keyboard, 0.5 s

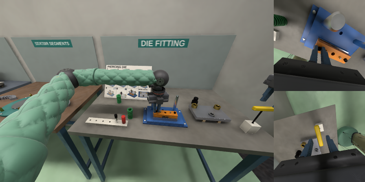R 637 262 355, 0 100 0, -11 0 -99, 44. L 118 377 433, 2 100 0, 99 -2 13, 12. Base. Camera 464, 0 49 87, 100 0 0

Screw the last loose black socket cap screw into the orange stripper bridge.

L> i1 e60 x12
